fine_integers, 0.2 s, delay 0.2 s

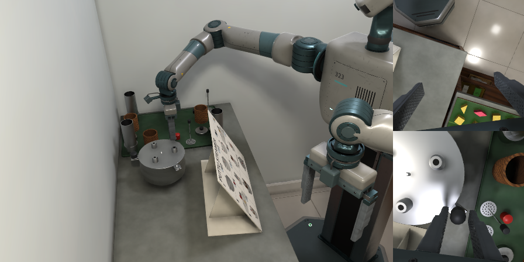R 486 -577 135, 0 0 -100, -42 -91 0, 37. L 548 251 398, 0 0 -100, 0 100 0, 128. Base. Camera 1094 558 1050, -44 -69 -58, -82 57 -5
48625,-57710,13524,30625,-6827,69,3679,54774,25055,39839,8,-31390,-9,12800,0,0,0

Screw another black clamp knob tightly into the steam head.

48671,-57754,13172,29655,10361,27,3679,54776,25049,39836,7,-31393,-7,12800,-5,1,-3
